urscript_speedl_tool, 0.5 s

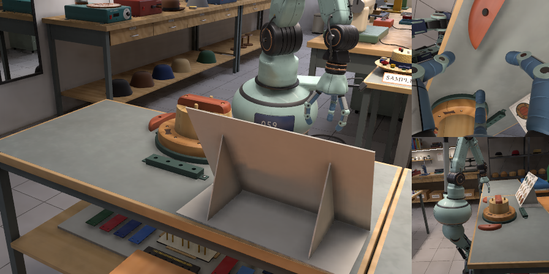R 376 463 1223, -6 100 -7, -48 -9 -87, 83, tips 0 -50 147, 43 25 147, -43 25 147. Base. Camera 591, 1 39 92, 100 -2 0

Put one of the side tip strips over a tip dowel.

speedl(in_tool([0.137, -0.046, 0.114, -0.03, 0.01, -0.01]), a=5)
rq_move(105)
set_thumb([0.000, 0.000, 0.000])
set_index([0.000, 0.000, 0.000])
set_middle([0.000, 0.000, 0.000])
set_base([0.000, 0.000, 0.000])
